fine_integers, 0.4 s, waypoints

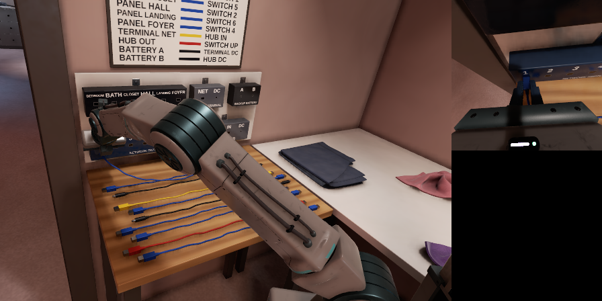R 706 -438 109, 41 -57 -71, -82 -57 -1, 14. Base. Camera 300 335 555, 2 -89 -45, -99 -8 11
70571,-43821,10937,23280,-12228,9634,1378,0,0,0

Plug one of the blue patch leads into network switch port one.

70602,-43927,10840,23262,-12223,9660,2378,3,0,1
